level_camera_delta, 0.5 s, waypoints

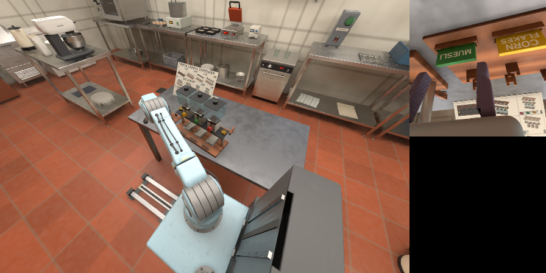R -339 711 781, 16 95 25, -85 0 52, 65. Base. Camera 778, 0 76 65, 100 0 0

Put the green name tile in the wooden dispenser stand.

R501525499500500500500 B500500500
